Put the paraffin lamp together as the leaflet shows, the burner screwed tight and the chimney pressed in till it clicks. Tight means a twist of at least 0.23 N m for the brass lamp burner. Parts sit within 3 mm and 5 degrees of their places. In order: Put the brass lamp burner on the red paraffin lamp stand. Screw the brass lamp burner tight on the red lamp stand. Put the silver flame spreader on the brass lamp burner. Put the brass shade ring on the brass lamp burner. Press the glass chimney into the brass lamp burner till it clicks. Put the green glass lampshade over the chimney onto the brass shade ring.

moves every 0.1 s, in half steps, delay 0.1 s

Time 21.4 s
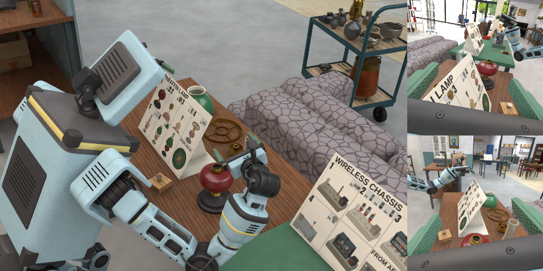C536 R526715530465507594589471535110e506776462 L461733661569507428427509432110e374774662

hold
R500492500e497490490 L500492500
R497478499e495470478 L499476498e496476502
R496460497501500497500e493450470 L497458499502500499500e492456502
R498448496e494438472 L497448499e494446501
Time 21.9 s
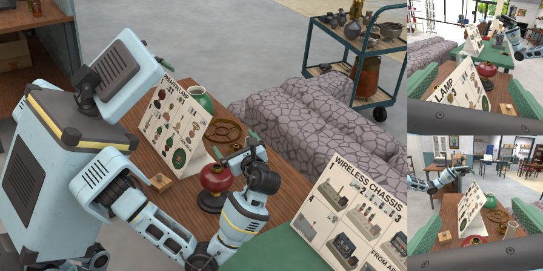C536 R526711530465507594589471535110e505772460 L461729661568507427427510432110e374771662

R499444498e494436476 L500446500e497444499
R500452500e492442481 L500452500500500500500e496448497
R500460500e489448483 L500458500e495450496
R501466502e487450484 L500466500e495454491
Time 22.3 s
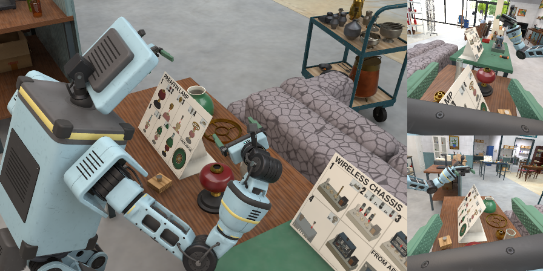C536 R526699529465507594589470535110e504758454 L460717661569507428427511432110e373759663

R504478503e482456485 L503478501e495458487
R504496503499500503500e485472485 L504500503498500501500e496476489
R504506503e493492490
L502506499499500503500
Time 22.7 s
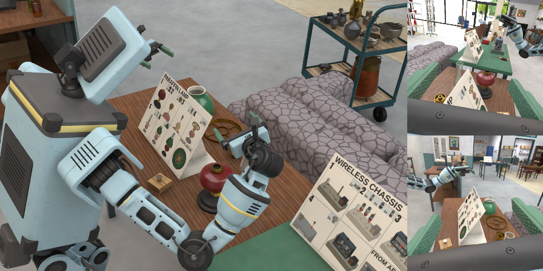C536 R526696530465507593589471535110e501749451 L461714661568507427427510432110e372750660

hold
hold
hold
B507503503
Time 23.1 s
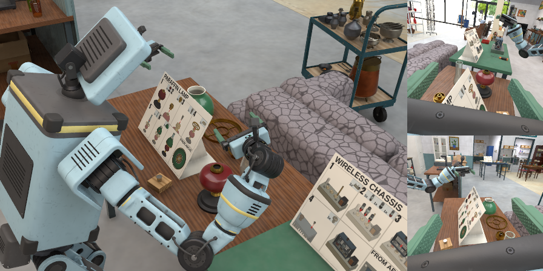C536 R526696530465507594589471535110e501749451 L461714661568508428427509432110e372751660

B519507510
B532513517
B543518522
L503504510 B550521526
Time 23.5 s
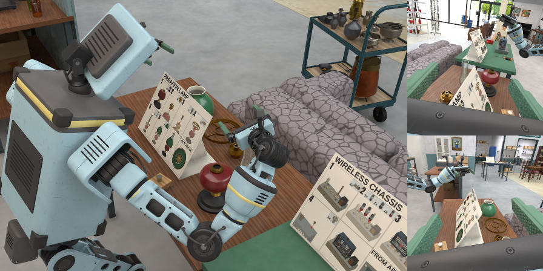C536 R532696543462506592588471538110e507749461 L461714672571508430430509429110e372751667

B552521527
B550520526
B543518522
B532513517
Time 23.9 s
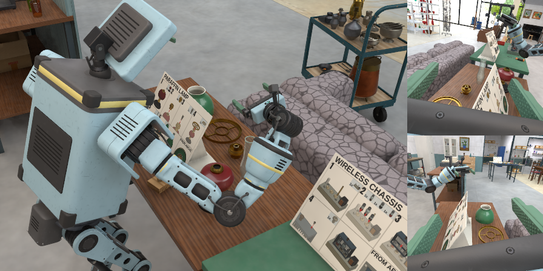C536 R543696577454507589584471545110e525749492 L462714700577508436436509424110e373751686

B520508510
hold
hold
hold
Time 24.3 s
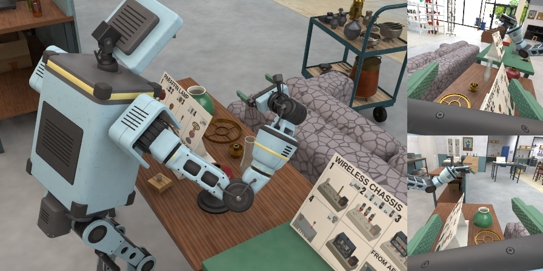C536 R545696588452507588583471548110e531749506 L462715709578508438437509422110e374751695

hold
hold
hold
hold
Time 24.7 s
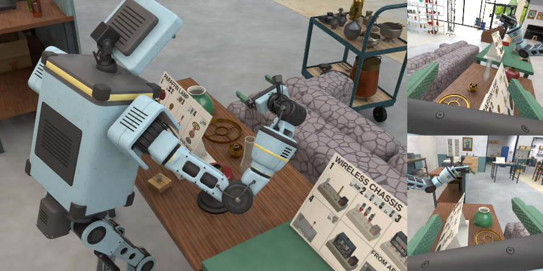C536 R545696587452507588583471547110e531749505 L462714708578508438438509422110e373751694

hold
hold
hold
R496508523493512499470
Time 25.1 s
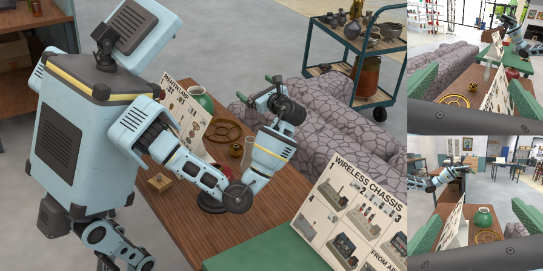C536 R545696587452507588583471547110e531749505 L462714708578508438438509422110e373751694

R489518547485524497500
R480524568477534495500
R477526583468538492500
R471522589466532491500e532442517
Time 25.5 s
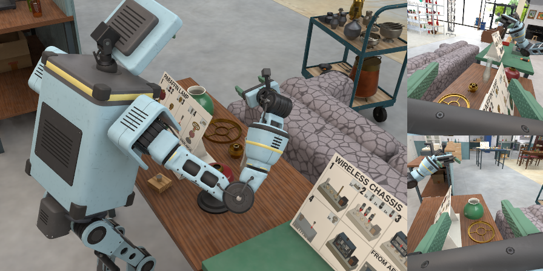C536 R542700599470521593590474534080e531746502 L462714708578508438438509422110e374751695

R470516587466528491500e540464574
R467508586463520491500e544476622
R464500584462512489500e541462637
R461494583460504490500e532438638
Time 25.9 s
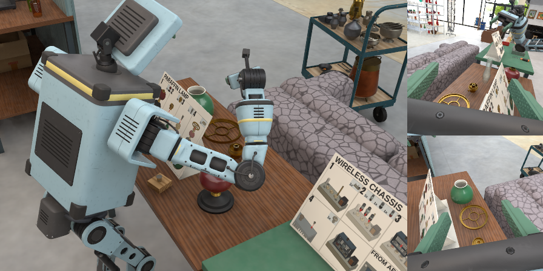C536 R535703618489547588594476525080e539737516 L462714708578508438437509422110e374751694

R456490583456496490500e518422641
R457504580453484485500
R462526576451470481500
R477558558452460478500e486444583
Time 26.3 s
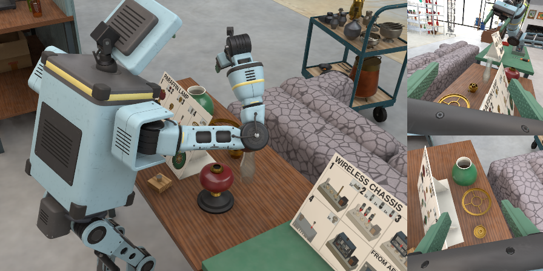C536 R526704636490575566589477540080e543722546 L461714708578508438438509422110e374750694

R492582536460450476500e491456541
R506598515470448478500e494486519
R515602503478448480500
R520604496481450483500
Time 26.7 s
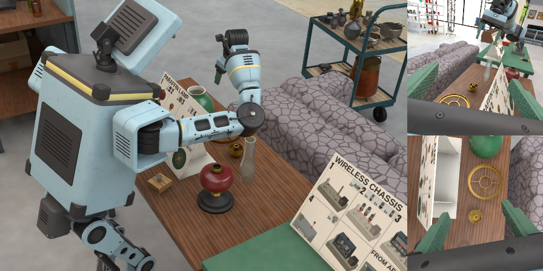C536 R525723643486592536563480575080e540714559 L462714708578508438438509422110e374750694

R522602490484452484500
R523600488487452484500
R526602486487452484500
R526602486488454486500
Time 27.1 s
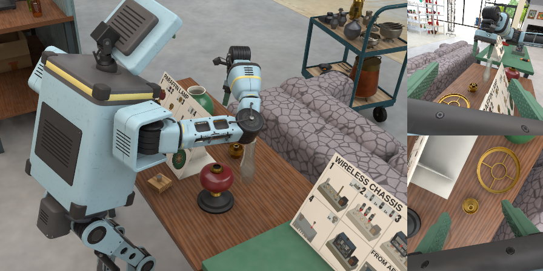C536 R530745641487597519528485595080e540721560 L462714708578508438438509422110e373751694

R526600486488454486500
R526600486488456486500
R523602488491458487500
R521600489492462489500
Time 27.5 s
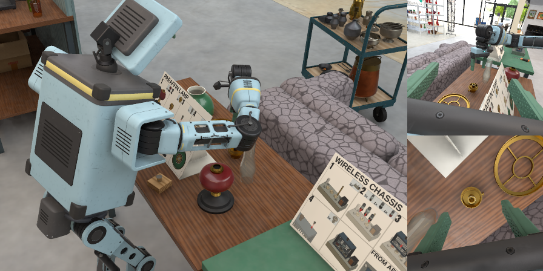C536 R536768638493600506493493600080e539728559 L462714708578508438438509422110e373751694

R519598489492468489500
R512588493493478492500
R507572496497488495500
R504542498
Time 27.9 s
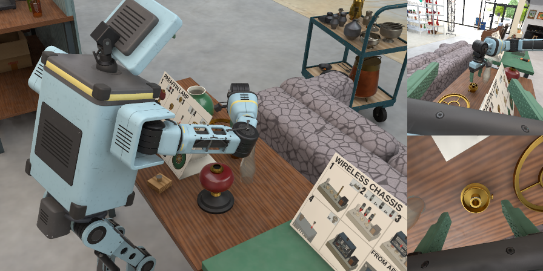C536 R539789636499600500472500596080e537735560 L462714708578508438438509422110e373751694

R500516500
R500502500500500500500
hold
hold
Re504488500
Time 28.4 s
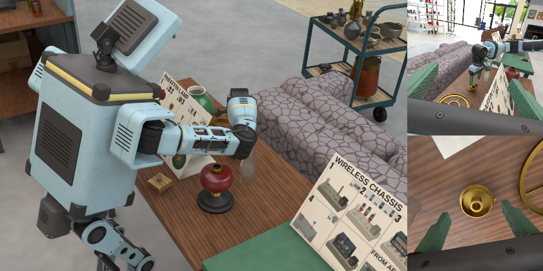C536 R540793636500600500471500596080e536737559 L462714708578508438438509422110e373751694

R498498501e510472501
Re511462503
Re509458504
Re507458505
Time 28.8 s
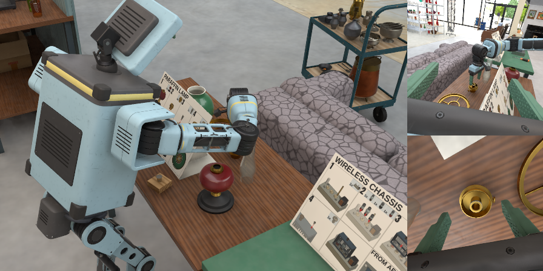C536 R540792636500600500471500596080e538732560 L462714708578508438438509422110e374751695

Re506458506
Re504458507
Re502458508
Re501460511
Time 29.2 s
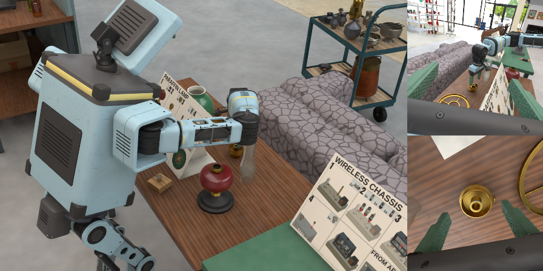C536 R540792636500600500471500596080e539722561 L462714708578508438438509422110e373750694

R502500499e500466509
hold
hold
hold
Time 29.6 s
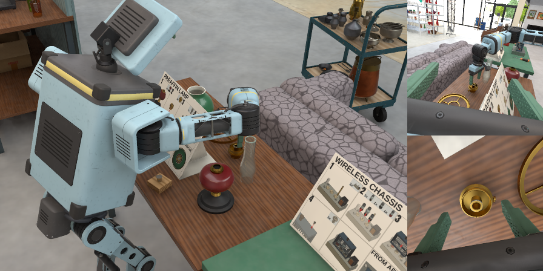C536 R540792636500600500471500596080e539716563 L462714708578508438438509422110e374751694

hold
R504518503
R505536504
R504546503
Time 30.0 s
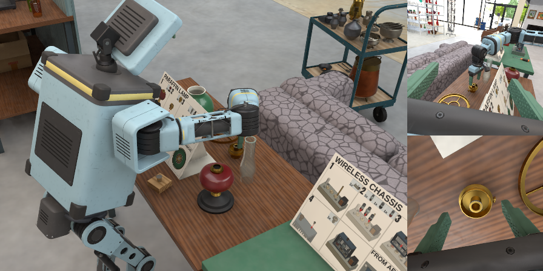C536 R540795637500600500471500596080e539717563 L461714708578508438438509422110e374751694

R503544501
R502536499
R501526502
hold
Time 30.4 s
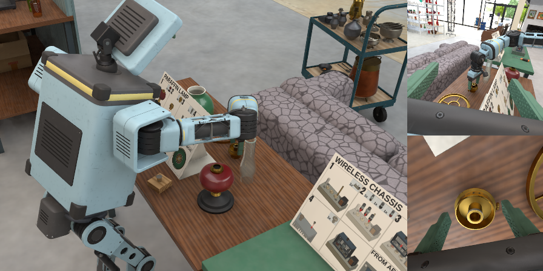C536 R541804637500600500471500596080e537722565 L462714708578508438438509422110e374751694

R500504500
hold
hold
R500500500500500500465
hold
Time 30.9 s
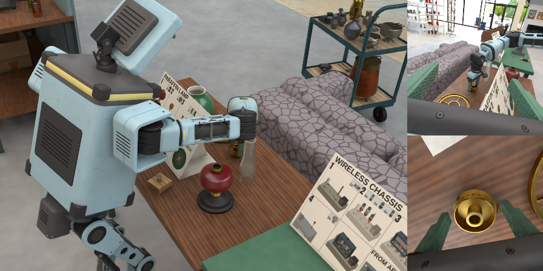C536 R541805637500600500471500596080e537723565 L462714708578508438438509422110e373751695

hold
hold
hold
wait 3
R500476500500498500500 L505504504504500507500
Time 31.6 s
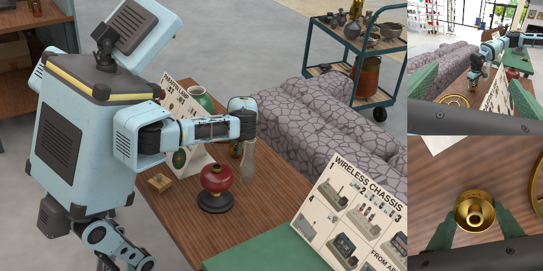C536 R541805637500600500471500596058e537723565 L462714708578508438438509422110e374751694

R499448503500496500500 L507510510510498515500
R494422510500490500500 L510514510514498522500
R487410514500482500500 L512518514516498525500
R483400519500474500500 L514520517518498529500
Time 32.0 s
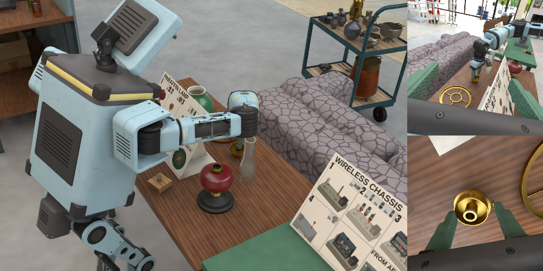C536 R541797638500600500469500595059e538718564 L463716709578517439437508422110e374746697

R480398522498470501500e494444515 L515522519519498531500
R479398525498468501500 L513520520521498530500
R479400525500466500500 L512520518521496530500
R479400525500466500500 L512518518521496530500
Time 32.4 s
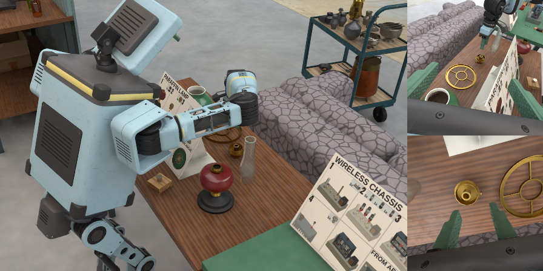C536 R536772643500600500447500585045e537706567 L466721714571544445437505423110e379737700

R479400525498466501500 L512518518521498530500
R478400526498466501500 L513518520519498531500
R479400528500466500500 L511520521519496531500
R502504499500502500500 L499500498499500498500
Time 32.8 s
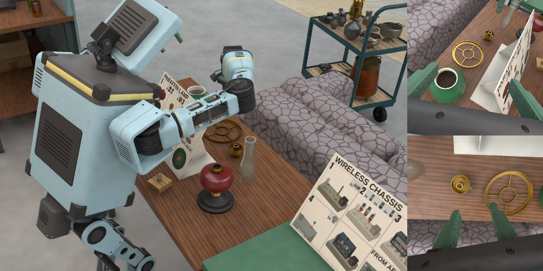C536 R531749648500600500427500568045e533696572 L469725718559567455437502422110e385728702

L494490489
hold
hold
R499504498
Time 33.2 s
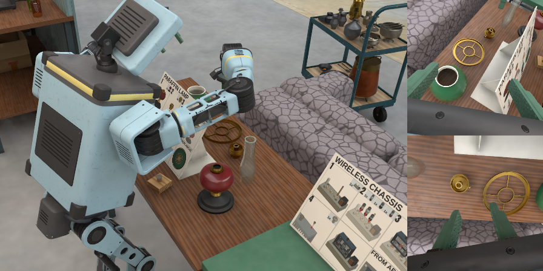C536 R531750648500600500427500568045e534697571 L469725718559567455438502422110e385728702

R500504500500500500535
R502510495493502508500
R502520487485506518500
R506536481476512527500
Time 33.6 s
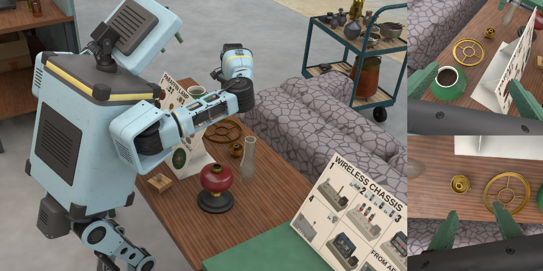C536 R531751647498600498428500569062e533698572 L469725718559566455438502422110e385728702

R509552475467518536500
R512566468470520532500
R516578466477522521500
R520576471495522498500
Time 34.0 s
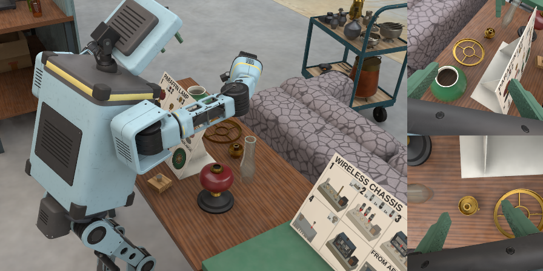C536 R533761642473594479437499577080e531707579 L469725718559566454438502422110e385728702

R521566480513516474500
R522562486523512462500e539496429
R519574489526510461500
R514578492525508466500
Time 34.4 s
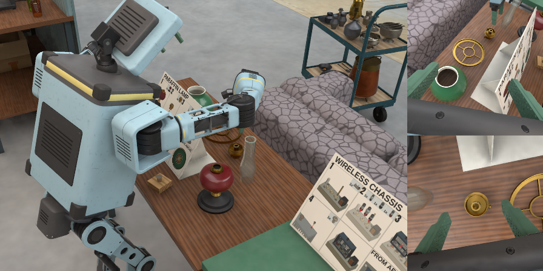C536 R538777637483598487448502585080e536712569 L469725718559566454438502422110e385728702

R507568496515504481500
R504550498507502492500
R500526500
R500506500
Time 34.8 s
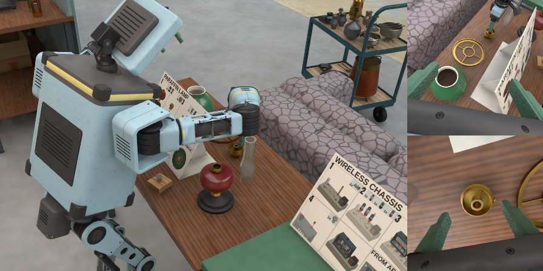C536 R540791636499600499451500587080e539716562 L469725718559566454438502422110e385728702

hold
hold
R502518504
R503534505
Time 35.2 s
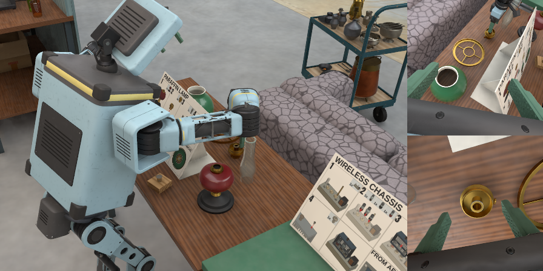C536 R540793636500600500451500587080e539717562 L469725718559566454438502422110e385728702

R503542505
R504540503
R502534499
R500524500
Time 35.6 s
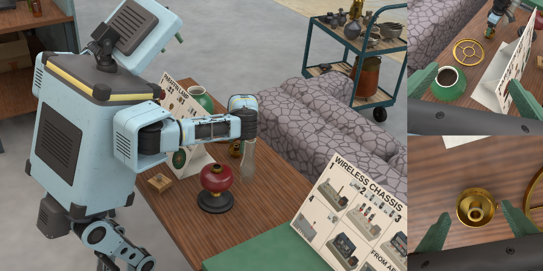C536 R541802637500600500451500587080e538722564 L469725718559566454438502422110e385728702

R500514500
hold
hold
hold
R500500500498500501465
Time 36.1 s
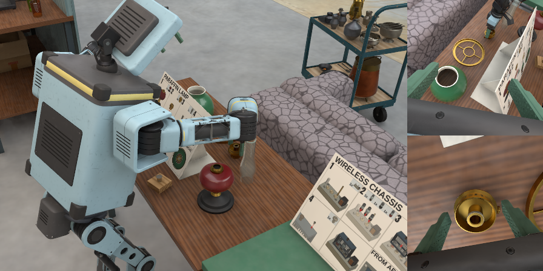C536 R541805637500600500451500587080e537724565 L469725718559566454438502422110e385728702

hold
R500500500500500500500
hold
hold
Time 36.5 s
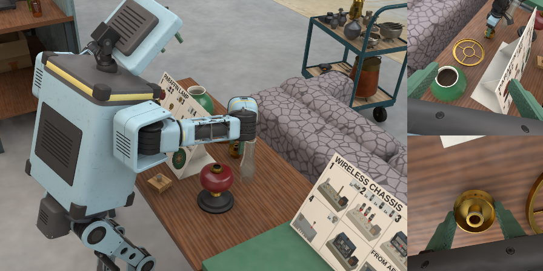C536 R541805637500600499451500587058e537724565 L469725718559566454438502422110e385728702

hold
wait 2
R501476502 L502502504502500504500
R497448504500498500500 L503504505505500509500
R492422511500490500500 L504504507508498511500
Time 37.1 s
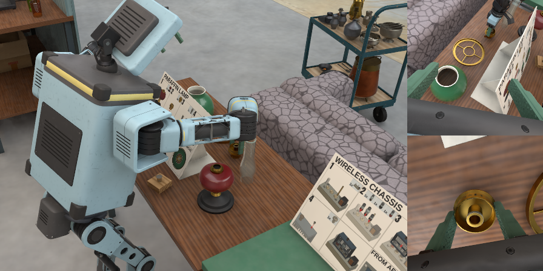C536 R541803637500600499451500587058e538723565 L469725718558567455438502422110e385728702

R487408514500484500500e502448504 L506508511509498513500
R484398520500480500500e498442508 L507510512510498515500
R480398522500476500500 L506510511511498517500
R477400524498474501500 L506508511511498517500
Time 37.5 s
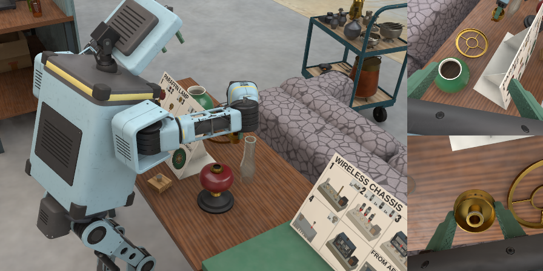C536 R539783640500600500442500582058e538712565 L470726720552576460438501421110e389724702

R479398525498474501500 L506506511510500515500
R480398527500474500500 L505506509508500511500
R478400526500472500500 L503504505507498508500
R478398526500472500500
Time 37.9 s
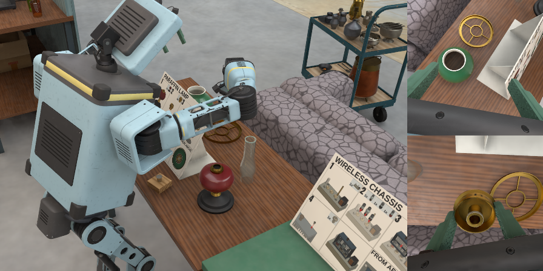C536 R534761645500600499427500568058e536702569 L472728722543584466438500421110e393719701

R478398526500474500500
R479404525500476500500
R483412523500476500500
R485428518500480500500e474464523
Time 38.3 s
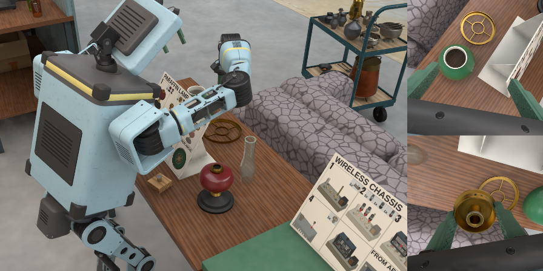C536 R529739651500600499415501552058e530692575 L471728723542585468439500421110e393719701

R489450513500488500500e478470519
R494474506500494500500
hold
hold
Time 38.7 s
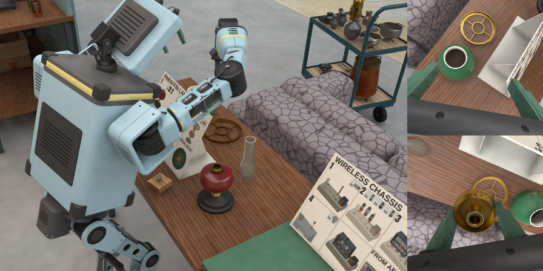C536 R526727654500600499410500543058e526686579 L471728723542585468439500421110e393719701

hold
hold
B499502495
B498505485
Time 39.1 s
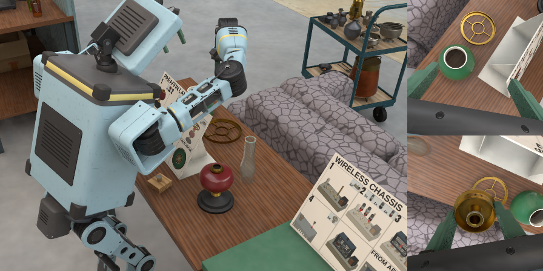C536 R526727654500600499409500542058e526686578 L472728723542585468439500421110e393719701

B496509474
B495512465
B493516455
B492519447
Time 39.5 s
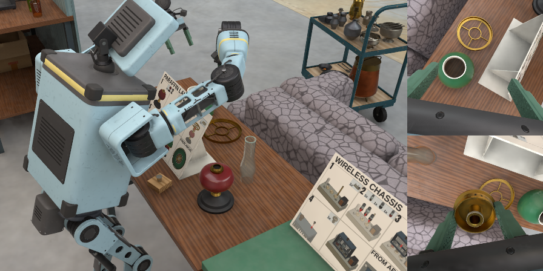C536 R529727645500600499414500550058e523686571 L481728718539585464432500426110e400719703

B491521440
B491523434
B491525429
B490526425
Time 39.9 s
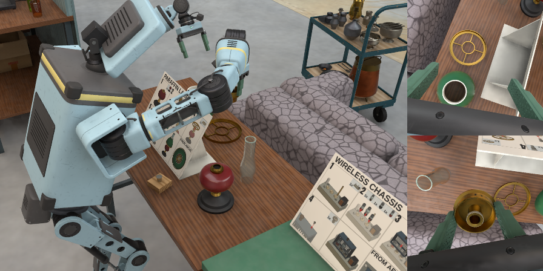C536 R532727624500600499425500566058e513686555 L499728706531585457419500441110e415719707

B489527422
B489528422
B490528423
B490526425
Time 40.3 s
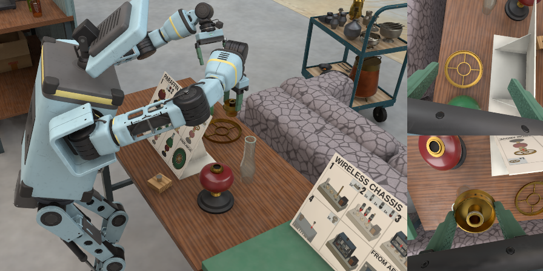C536 R530727599500600500443500582058e495686536 L517728686520585451408500462110e436719707

B490525428
R502500499 B491523434
B492521440
B493519447
